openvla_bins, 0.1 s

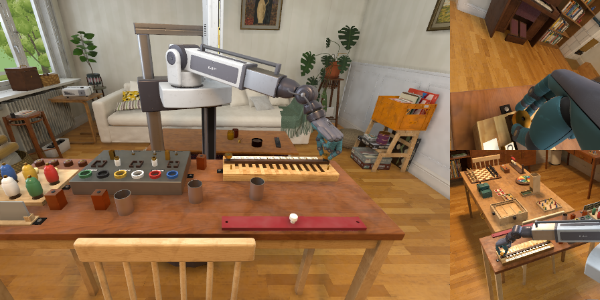R 375 15 801, -1 89 45, 69 33 -65, 18, tips 15 30 121, 24 61 122, 6 64 124, -8 29 66, -17 31 57. Base. Camera 426, 2 -90 -44

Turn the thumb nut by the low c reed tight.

128 128 128 127 165 145 8 128 128 128 128 128 128 128 128 128 128 128 126 128 128 128 128 128 128
